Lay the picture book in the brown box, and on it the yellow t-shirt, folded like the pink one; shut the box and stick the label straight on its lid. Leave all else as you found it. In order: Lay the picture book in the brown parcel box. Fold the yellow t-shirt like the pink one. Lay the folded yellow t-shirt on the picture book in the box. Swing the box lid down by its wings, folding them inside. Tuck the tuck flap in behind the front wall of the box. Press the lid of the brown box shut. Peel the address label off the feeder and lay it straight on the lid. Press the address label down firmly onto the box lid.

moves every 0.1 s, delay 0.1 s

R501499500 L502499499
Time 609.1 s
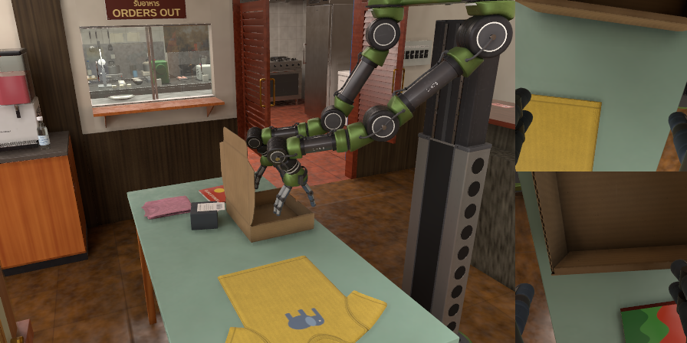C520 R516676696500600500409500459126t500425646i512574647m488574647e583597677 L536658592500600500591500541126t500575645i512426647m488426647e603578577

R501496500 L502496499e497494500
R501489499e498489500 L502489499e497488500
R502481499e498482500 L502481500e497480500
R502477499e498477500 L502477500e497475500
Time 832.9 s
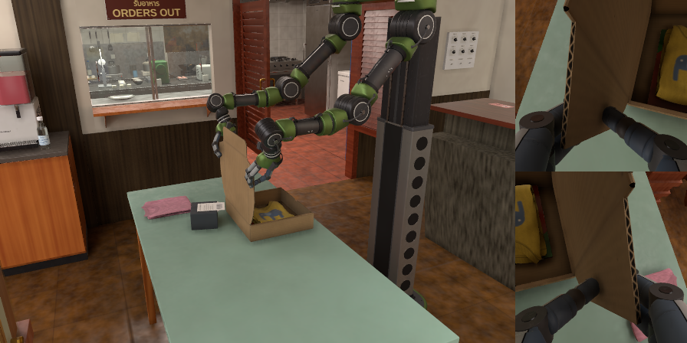C520 R463636683483582446408467480000t500491645i512507646m488507646e539573733 L498636598449582526579533552000t500509645i512493647m488493647e589575616

R506499502499506502500 L506499502501493501500
R508499503499509502500 L508499503500491501500
R510499503499511501500 L509499504500489502500
R512499504499513501500 L510499505500487502500
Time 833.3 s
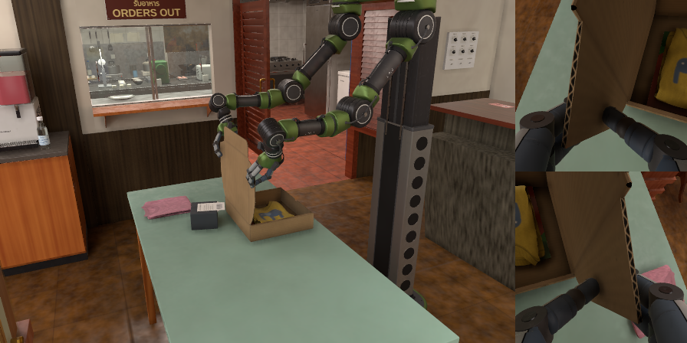C520 R464636683476581447407466489000t500491645i512507646m488508647e545578734 L500636598446582521574534559000t500509645i512494647m488493647e593579619

R512499504499514501500 L511499506500486502500
R513500503498515501500t500508497m500492496 L511499507500485502500t500492496m500510495
R512500502498515501500 L511499507501485502500
R513500502498515501500 L511500507501485502500
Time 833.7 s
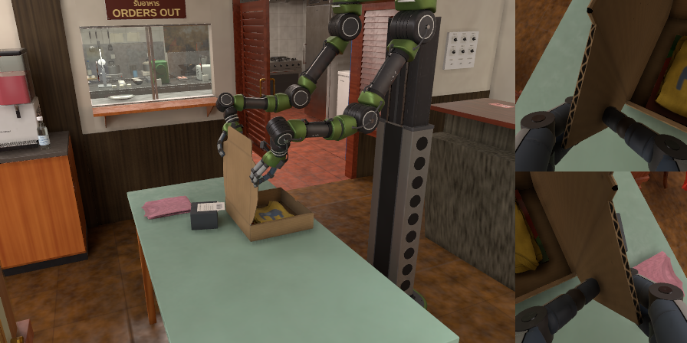C520 R467636685468580450406465503000t500491645i512506646m488509647e554585737 L503636600442581512563535569000t500509645i512495646m488492647e601586623

R513500502498515501500 L511500508501485502500t500492497i500505498
R513501502497515501500i500496498m500489495 L510500509501485502500
R513501501497515500500 L510500509502485502500
R513501500496514500500 L509501509502486503500m500514494
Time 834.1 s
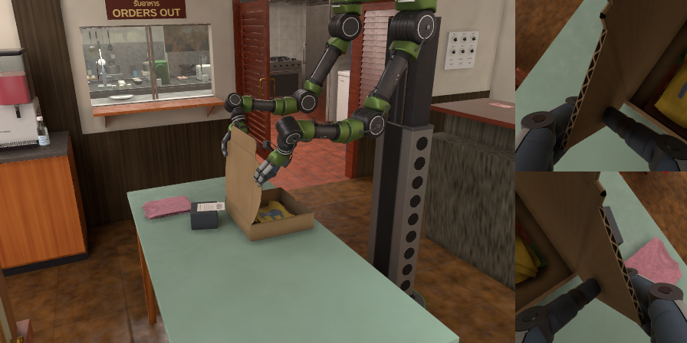C520 R471636686459579455409464521000t500491644i512506645m488511647e562591739 L506636601439579502549535580000t500509645i512495646m488490648e609591628

R513501499496514500500 L509501510502486503500
R514501499496514500500 L509501511503486503500i500504498m500513494
R514501498496515500500t500505498 L508501511503485503500
R514501497496515501500 L508501511503485503500
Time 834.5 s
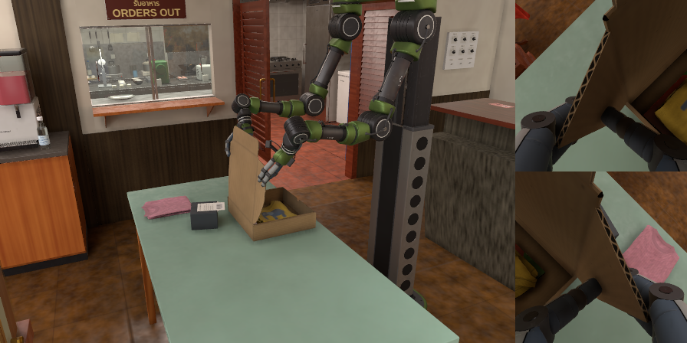C520 R475637686450577460415465539000t500492644i512506646m488513648e570595740 L509637604437577492532534588000t500508644i512494646m488487648e616595632

R514502496495514501500 L507502512503486503500
R514502496495514500500m500484494 L507502512504486504500t500495498m500517493
R513503496495514500500 L507502512504486504500
R513503496494514500500t500503499i500494498m500483493 L507502512504486504500
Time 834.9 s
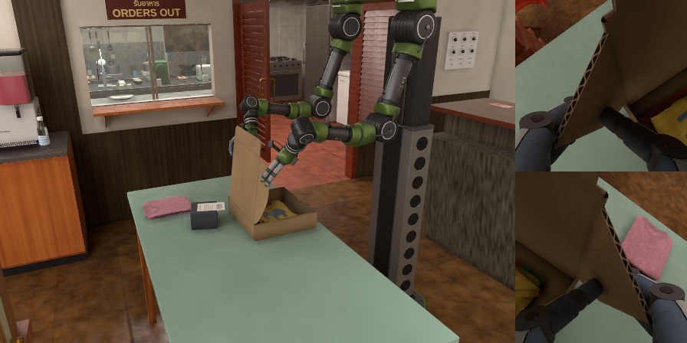C520 R478637686444575466423468555000t500493644i512507646m488513648e578597742 L512637606436576484514532594000t500506644i512493646m488487648e622598637

R513503496494514500500 L506503512504486504500t500497499i500507497m500519492
R513504496494514500500 L506503512504486504500
R512504496494514500500 L506503511505486504500
R512504496493513500500 L505504511505487504500
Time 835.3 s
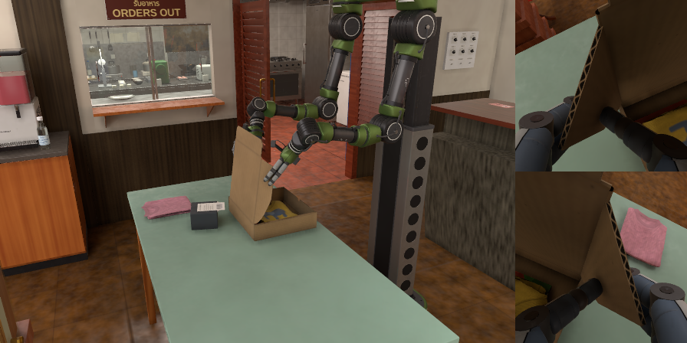C520 R482638686438573471434471570000t500493644i512508646m488510647e586599744 L514638610437574477497528596000t500507644i512493647m488490647e629600641

R512505496493513499500 L505504511505487505500
R511505496493513499500 L505505511505487505500
R511506496492513499500 L505505511505487505500
R511506496492513500500 L504505510506487506500
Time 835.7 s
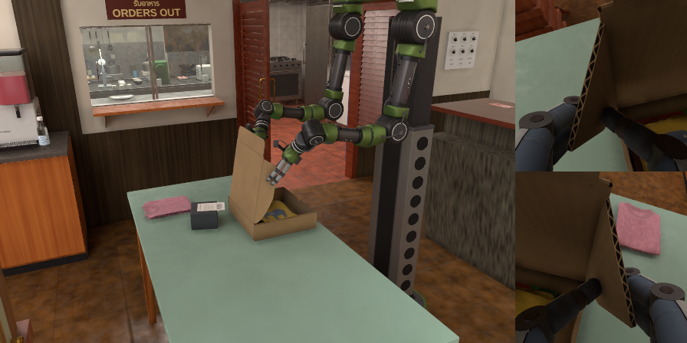C520 R485639685434571475446478581000t500493644i512508646m488509646e592601745 L516639613437572471480522596000t500508644i512493647m488491647e635601644

R510506496492513500500 L504505510506487506500
R510507496492513500500 L503506510506487506500
R510507496491513500500i500492497m500489495 L503506510506487506500
R510507495491512500500 L503506509507487507500t500495498m500513494
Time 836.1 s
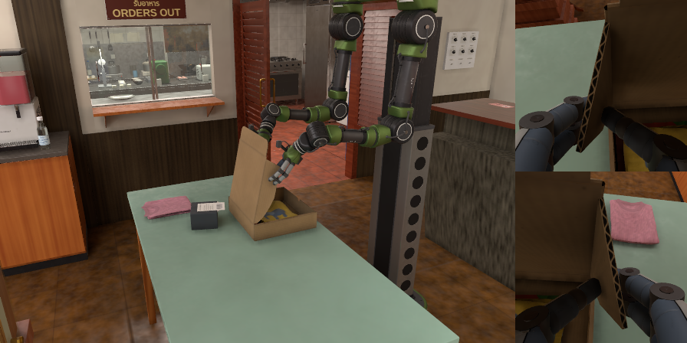C520 R488640684431569479458485589000t500493644i512508646m488508646e598601748 L517640615437570466466514593000t500508644i512493646m488492647e640601646

R509507495490512500500 L502506509507488507500
R509507495490512500500 L502506509507488507500
R508507495490511500500 L502506509506488507500
R507507496491510500500 L501506508506489507500
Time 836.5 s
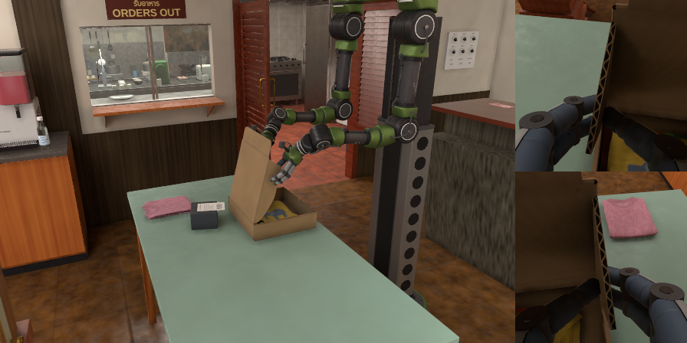C520 R491641683428566481473498596000t500492644i512507646m488508645e603602750 L519641618437567462450502587000t500508644i512493646m488492646e645602648

R506507496493509500500 L501506506505491506500
R505507497494507500500 L500505505504493505500
R504506497496505500500 L500505503
L499504502
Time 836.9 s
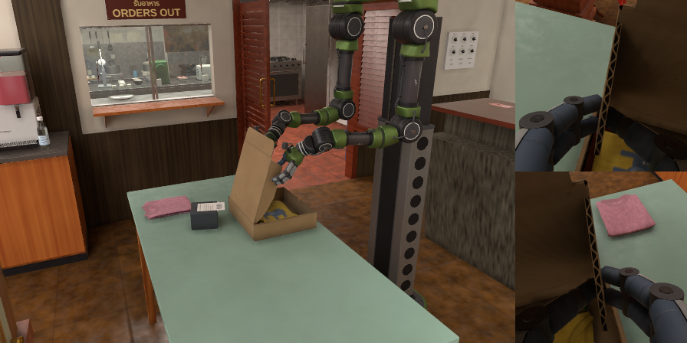C520 R493642682426565483482505598000t500492644i512507646m488508645e606602751 L519642620436565459442495582000t500508644i512493646m488493646e648602649

hold
L499503501500500500500
hold
hold
R502503500500499501500 L501501502500500501500
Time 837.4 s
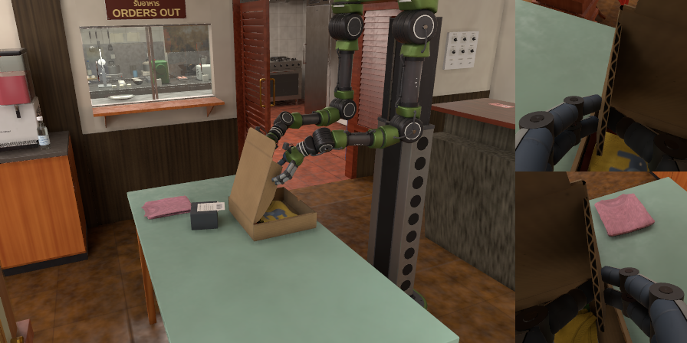C520 R493642682425564483483506598000t500492644i512507646m488507645e606602751 L519642620436565459442494581000t500508644i512493646m488493646e649602649

R505502502500499502500 L504501503499501502500
R508503503499498503500 L507502505499501504500
R509505503497497505500 L509504505499502505500
R511507504496496506500m500491497 L510506506499503507500
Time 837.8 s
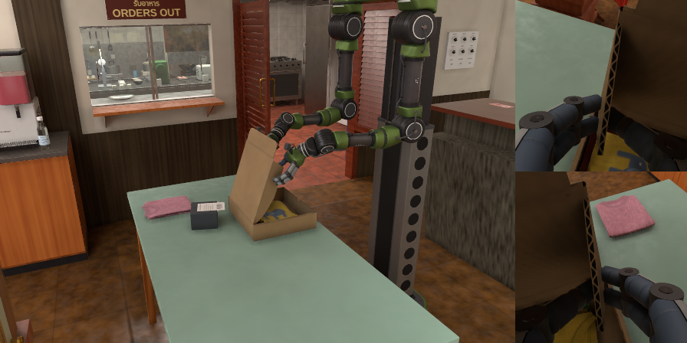C520 R494642683424562481481507598000t500491645i512507646m488507645e609602753 L521643621433562459443493582000t500509645i512493646m488493646e652602650

R512509505495496507500 L512507506498504508500
R513510505495496507500 L512509506498504509500
R512511505495496507500 L512509505498504509500m500511495
R512511505495496507500 L511510505499504509500
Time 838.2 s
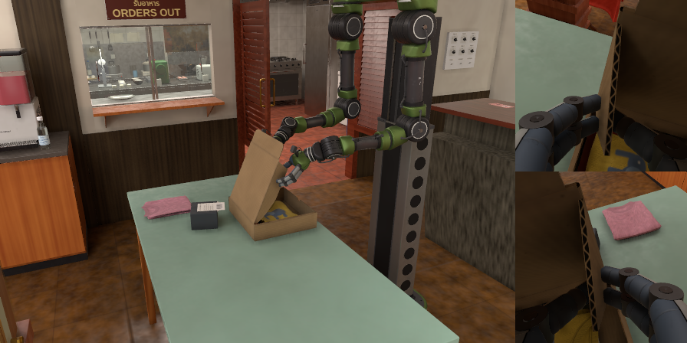C520 R498645684420554474476511597000t500491645i512507646m488507646e614601755 L524645623426555461447489584000t500509645i512493647m488493646e657601651

R512512505495496507500 L511510505499504509500
R512512504495496507500 L511511505499504509500
R511512504495496508500 L511511504498504509500
R511513504495496508500 L510511504498505509500
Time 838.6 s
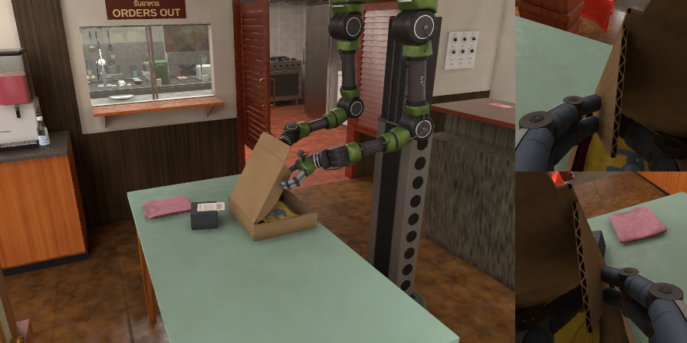C520 R502648686417546468471515595000t500491645i512507646m488507646e617601757 L528648624419547464452484586000t500509645i512493647m488493646e661601653

R510513504495496508500 L510511504498505509500
R510513504495495507500 L509511505498505509500
R509513503495495507500 L509511504498504509500
R509514503495495508500 L508512504498504509500
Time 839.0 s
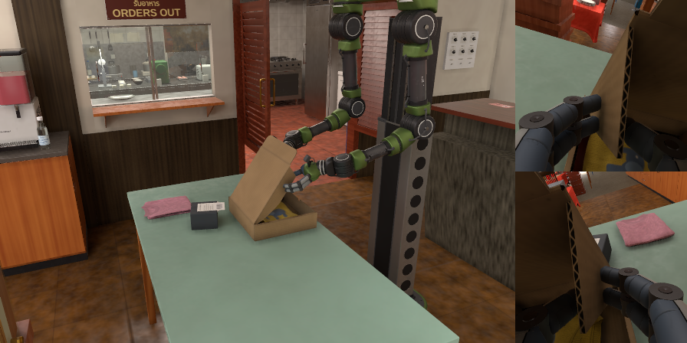C520 R505652687415535460464518592000t500491645i512507646m488507646e618601756 L531652625413536467459481589000t500509645i512493646m488493646e662600654

R509514503495496508500 L508512504498504509500t500493497i500508497m500510496
R508513503496496507500 L507511504498504509500
R506511502497496506500 L506510503498504508500
R505509502497497505500 L505508502498503506500
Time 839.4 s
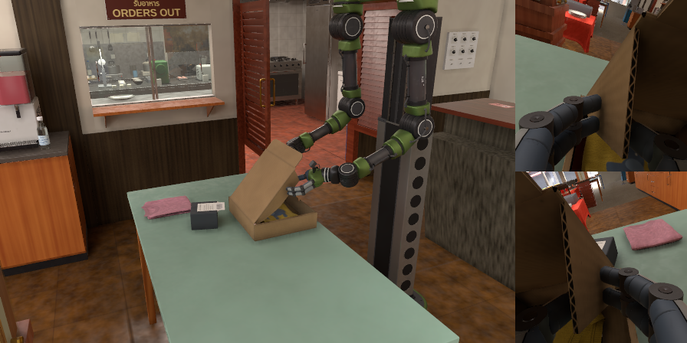C520 R507655688415527456460520589000t500491645i512507646m488507646e618601755 L534656626409528470464480591000t500509645i512493647m488493646e660601654

R504508501498498504500 L503506502498503505500
R503505500498499503500
hold
R501502499500499501500 L500500501
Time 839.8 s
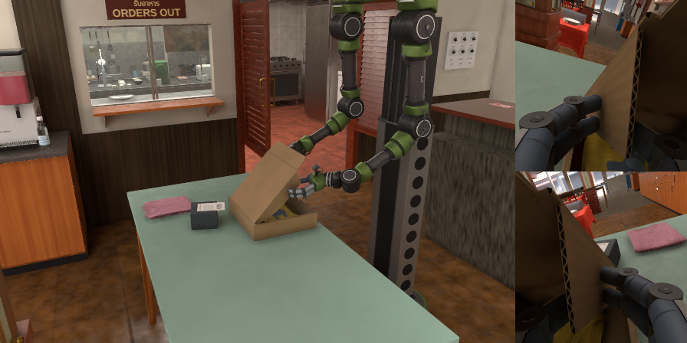C520 R508657689414522454458520588000t500490645i512506646m488507646e616601755 L535657626407523472467480592000t500509645i512493646m488493646e659601654

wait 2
Rt500507497m500493497
R501502499 L500500501
R502504500500499501500 L501502502499501502500
R503506500499498502500 L502504502499502503500
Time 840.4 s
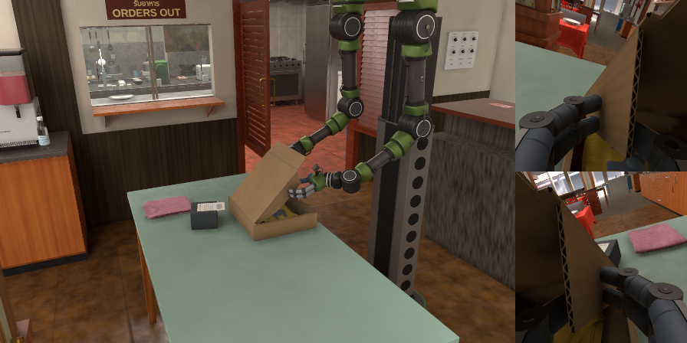C520 R508657689414522453457520588000t500491645i512506646m488507646e616601755 L535657626407523472467480592000t500509645i512493646m488493646e659601654

R503508501498497503500 L503506502499502504500
R504510501498497504500 L503508503498503505500
R505512501498496505500 L504510503498504505500
R505513501498496506500 L504511503497504506500
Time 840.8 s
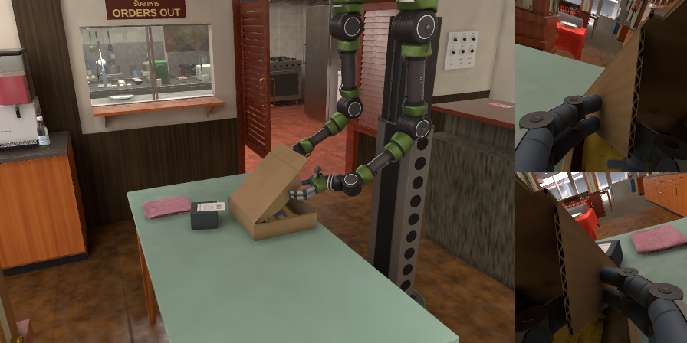C520 R509659690415518451454520587000t500491645i512506646m488507646e614601754 L536659627405519473470479593000t500509645i512493646m488493646e657601653

R505513501497496506500 L505511502497504506500
R505513502497496506500 L505511503497504507500
R505513502497496506500 L504511502498504507500
R505513501498496506500 L504511503498504507500
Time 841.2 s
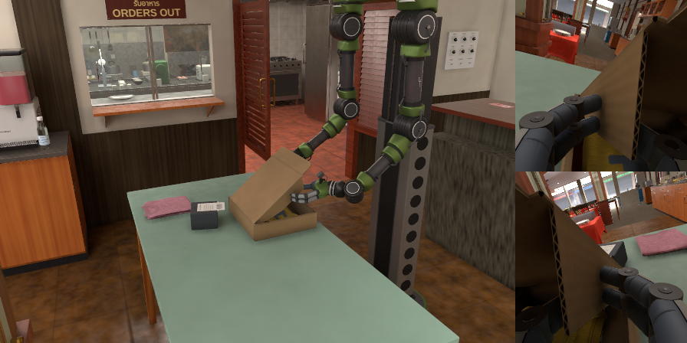C520 R511663690416510447449520584000t500490645i512506646m488507646e609602752 L538663627403511477475480595000t500509645i512493646m488493646e652602651

R504513501498496506500 L504511502497504506500
R504514501498496506500 L504512502497504506500
R504514501498496507500 L503512502497504506500
R504513501498496506500 L503511503497504506500
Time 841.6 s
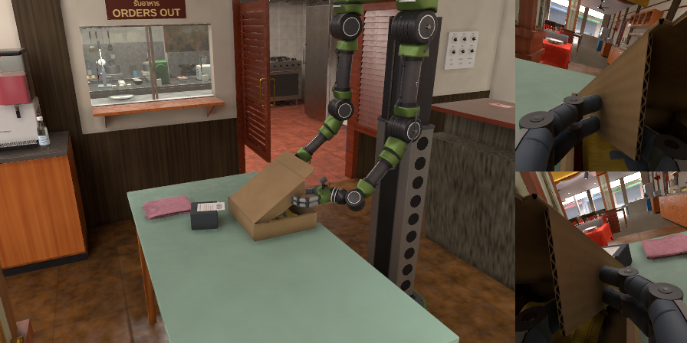C520 R512667691418503443444518581000t500490645i512506646m488507646e600602749 L539667628402503480480481596000t500510645i512493646m488493646e644602647

R503512501498496505500 L502510502497504506500
R503510500498497504500 L502508502498504505500
R502508500499498504500 L501506502498503504500
R502505500499498503500 L501503502t500491496i500507497m500509496
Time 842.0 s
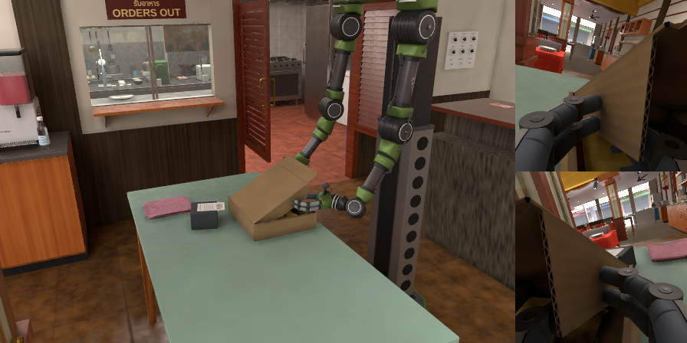C520 R513671692420495440440517579000t500490645i512506646m488507646e586600747 L540671628401496484485483597000t500510645i512493646m488493646e634601641

hold
hold
hold
hold
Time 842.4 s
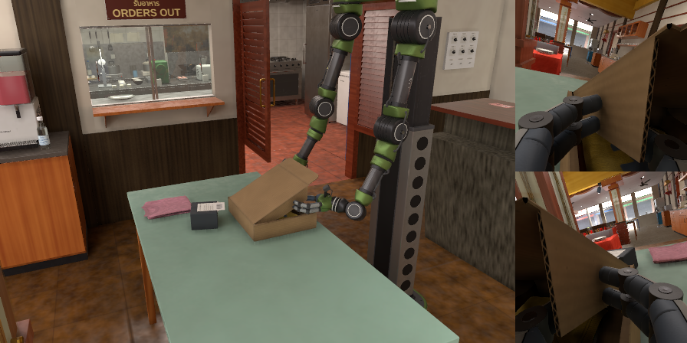C520 R513671692421494440439516578000t500490645i512506646m488507646e580598746 L540671628401496485486483598000t500510645i512493646m488493646e632600640

R501500500502499500500t500506498i500496498m500495498 L501499501498502500500
R501500501504498501500t500502499i500499499m500498499 L501499500496503499500
R501500501506497502500t500499500i500501500m500501500 L501498499494504498500
R501500502507496503500t500498500i500502500m500502500 L501498498493504498500
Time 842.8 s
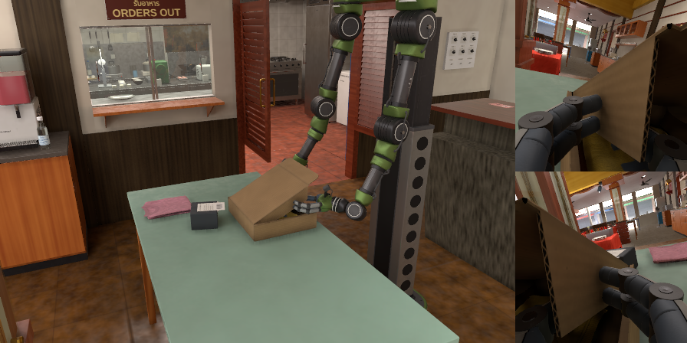C520 R513671692421495438438514578001t500490645i512507646m488508646e584599747 L540672628401496486487486598000t500510645i512493646m488493646e633600640

R500500502507496503500t500497500i500503500m500503500 L501499498493505497500
R500500503507496503500t500495500i500503500m500503500 L502500498493505497500
R500500503506497502500t500490500i500512500m500511500 L501500499494504498500
R500500502504497502500i500514500m500512500 L501500500
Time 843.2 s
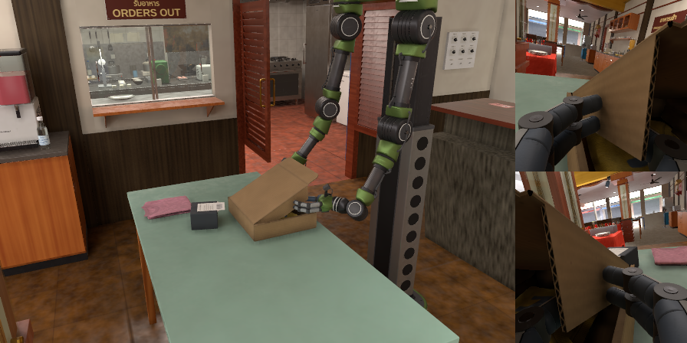C520 R513672693424497435435506576010t500485645i512511646m488513646e589600749 L541671627400498491492494599000t500510645i512493646m488493646e636601641

Ri500510500 L501500501497502499500
R500499501501499501500i500504500m500503500 L501500501499501499500
Ri500500501
hold
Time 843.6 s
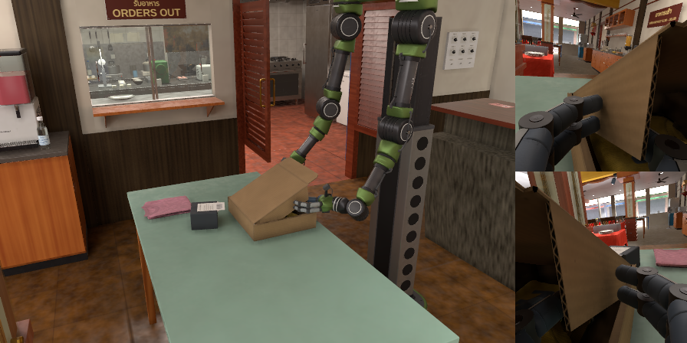C520 R513672693426498433433503574027t500478645i512522646m488522646e589600749 L541671627400499493493497600000t500510645i512493646m488493646e637601642

Rm500499500 L501499501
Ri500499500
hold
Li500506499
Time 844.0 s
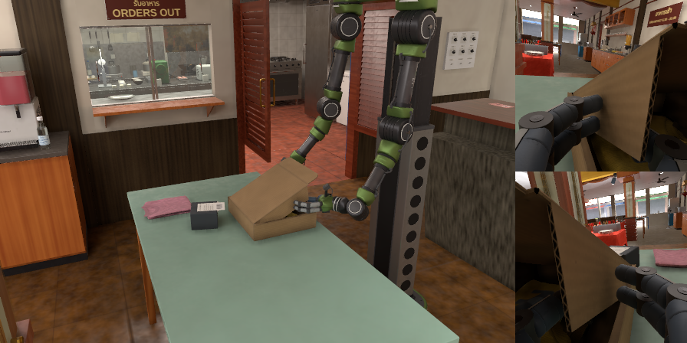C520 R513672693426498433433503574026t500478645i512521647m488521646e589600749 L541671627400499493493497600000t500510645i512494646m488493646e637601642

hold
hold
R500500500
hold
R500500500
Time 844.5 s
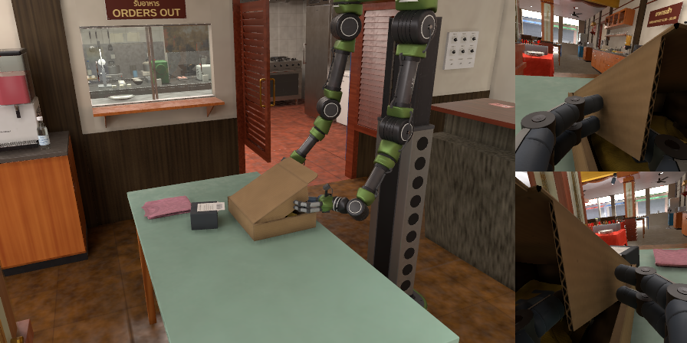C520 R513672693426498433433503574026t500478645i512521647m488521646e588600749 L541671627400499493493497600000t500510645i512494647m488493646e637601642

hold
hold
R507500503t500495500i500504500m500504500
R513500506t500493500i500506500m500506500
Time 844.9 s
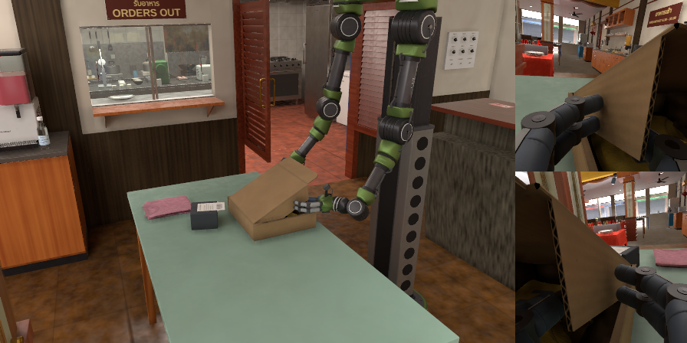C520 R514672693426498433433503574030t500476645i512523647m488523646e589600749 L541671627400499493493497600000t500510645i512494647m488493646e637601642

R522500509
R528499512
R534499514
R536499516
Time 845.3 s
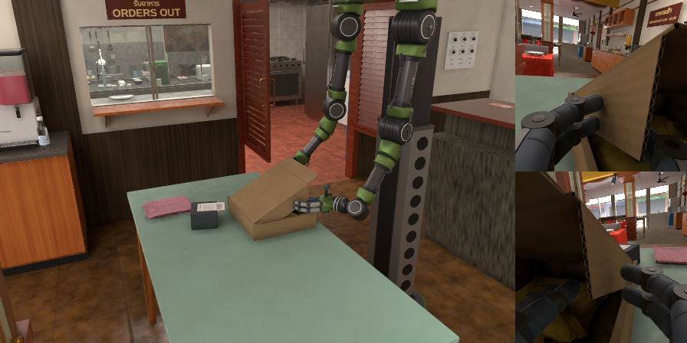C520 R521672697426499433433503574039t500471645i512527647m488527646e599602750 L541671627400499493493497600000t500510645i512494647m488493646e637601642

R529498518504499501500
R517495521509498501500
R503491527513496502500 Li500505498m500508497
R493487531515496502500
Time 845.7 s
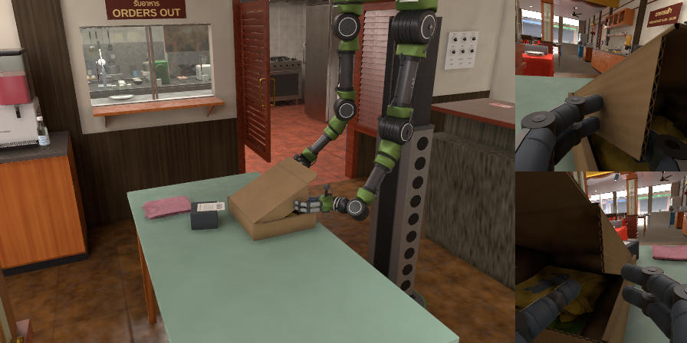C520 R528670705428505431431494572039t500471645i512527647m488527646e612601750 L541671627400499493493497600000t500510645i512494647m488493646e637601642

R488484531517495502500
R487482526519495502500
R486480517520495502500
R484479510521495502500
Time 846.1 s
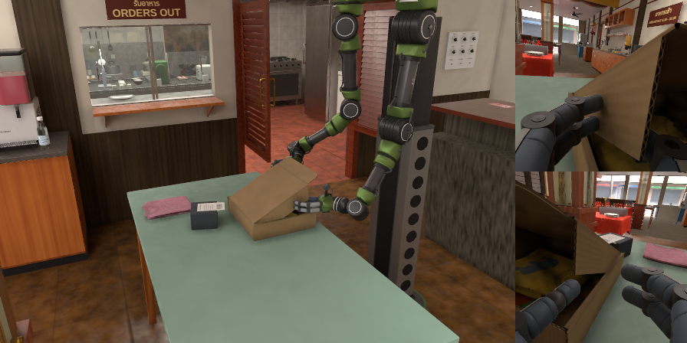C520 R524665712432517429427479565039t500471645i512527647m488527646e617601748 L541671627400499493493497600000t500510645i512494647m488493646e637601642

R481477504521494503500
R479475501520494503500
R479473498520494503500
R481473498520495502500
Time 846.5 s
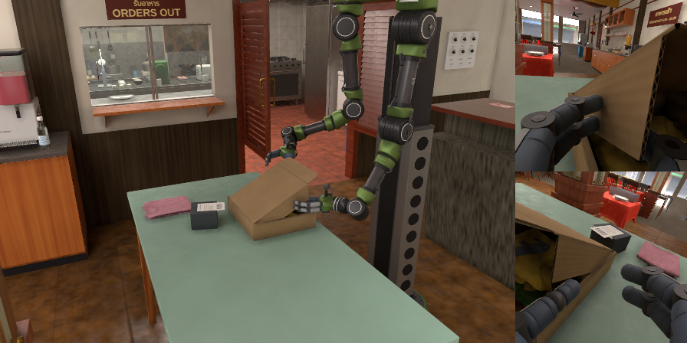C520 R516656713436534431424460551039t500471645i512527647m488527646e619601748 L541671627400499493493497600000t500510645i512494647m488493646e637601642

R486474497520495503500
R492475496520494503500
R497475491520494503500
R502474487521494502500
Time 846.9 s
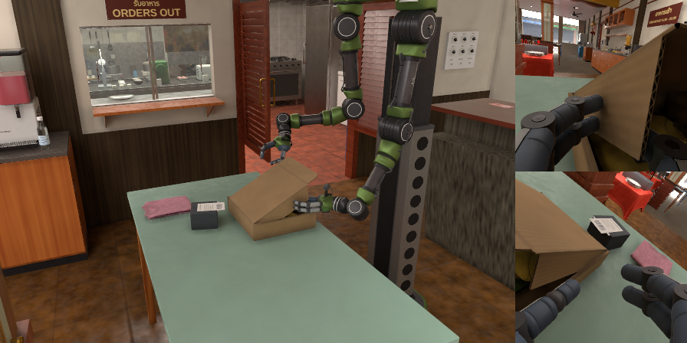C520 R513648711440548437422447534039t500471645i512527647m488527646e619601750 L541671627400499493493497600000t500510645i512494647m488493646e637601642

R505474481521494502500
R508474478520494503500
R509475474520494503500 Lt500490495
R511478472520494503500
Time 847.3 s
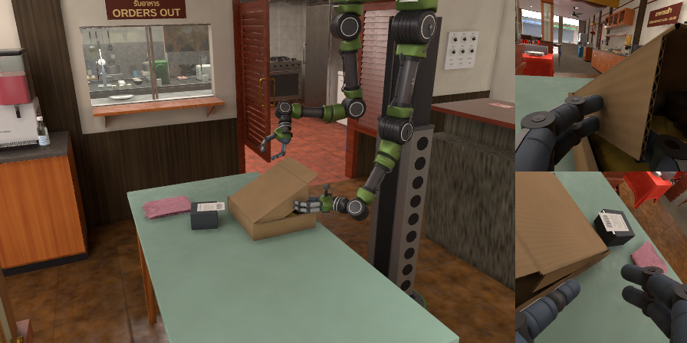C520 R516641704442560445422440517039t500471645i512527647m488527646e619601753 L541671627400499493493497600000t500510645i512494647m488493646e637601642

R512482471520494502500
R513487470520494502500
R515492468518495503500
R519496465516495503500
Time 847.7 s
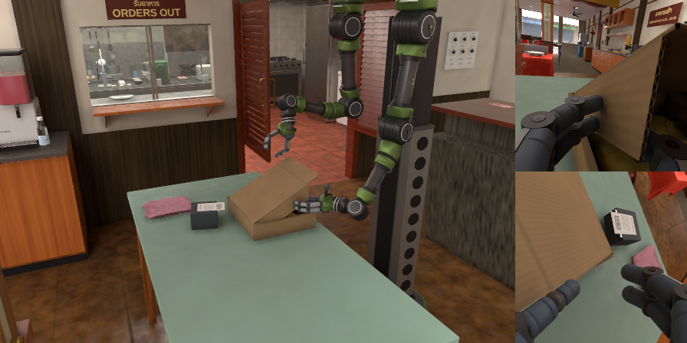C520 R520636694443570457424436497039t500471645i512527647m488527646e614601755 L541671627400499493493497600000t500510645i512494647m488493646e637601642

R523498464515496502500
R524498464514496501500
R526499465513496501500
R526500466512496501500
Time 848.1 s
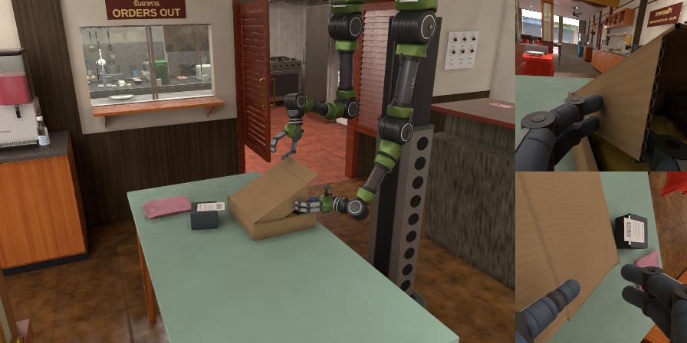C520 R527636682443575467426436482039t500471645i512527647m488527646e608602754 L541671627400499493493497600000t500510645i512494647m488493646e637601642

R526500469510496501500
R524499472509497501500
R521500478507498501500
R516500483506498500500
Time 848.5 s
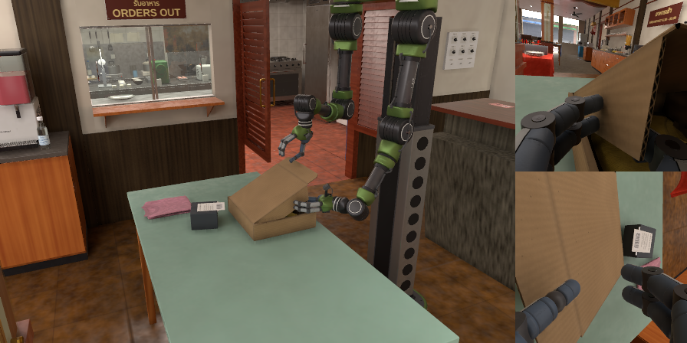C520 R537636671443578475428437471039t500471645i512527647m488527646e604602750 L541671627400499493493497600000t500510645i512494647m488493646e637601642

R510500490
hold
R502499500500500500500
hold
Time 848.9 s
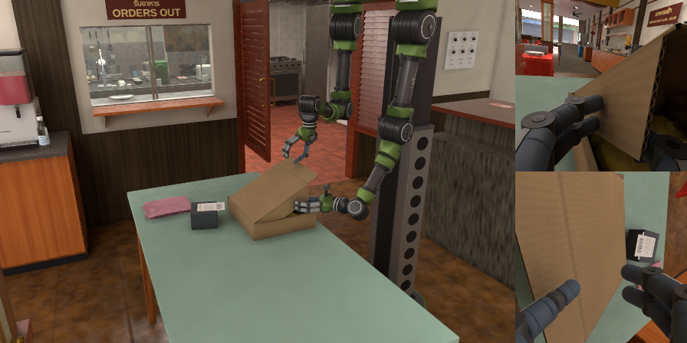C520 R538636669443579476428438469039t500471645i512527647m488527646e603602748 L541671627400499493493497600000t500510645i512494647m488493646e637601642

hold
R501500501
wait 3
R500500501
hold
hold
R501500501
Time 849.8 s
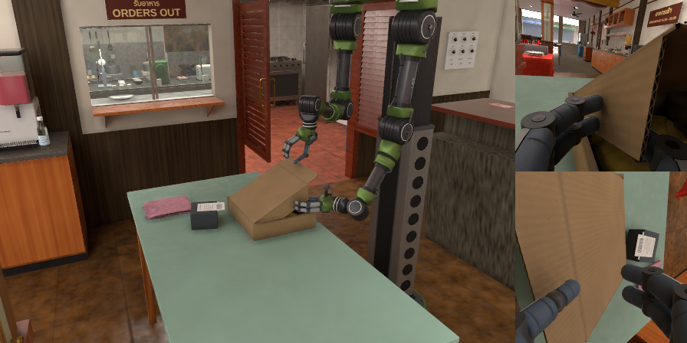C520 R538637669443579476428438469039t500471645i512527647m488527646e603602748 L541671627400499493493497600000t500510645i512494647m488493646e637601642

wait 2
R502500500
R502501499
R503503498
R504504497
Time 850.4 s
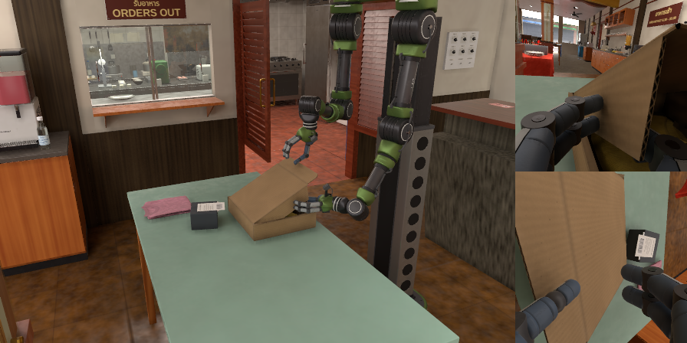C520 R539637669443579476428438469039t500471645i512527647m488527646e603602748 L541671627400499493493497600000t500510645i512494647m488493646e637601642

R505505496
R506506495
R506507496
R506507497
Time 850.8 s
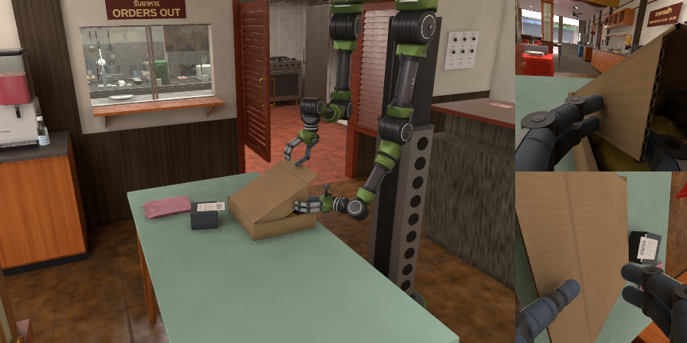C520 R540640667443579476428438469039t500471645i512527647m488527646e603602748 L541671627400499493493497600000t500510645i512494647m488493646e637601642

R506507498
R506508500
R506508501
R506509502
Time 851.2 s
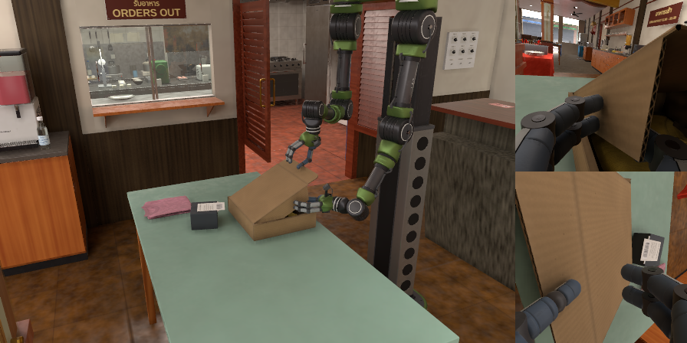C520 R542642667443579476428438469038t500472645i512527647m488527646e604602748 L541672627400499493493496600000t500510645i512494647m488493646e637601642

R505509502
R505509503500500499500t500497501
R504510502
R503511502t500494501
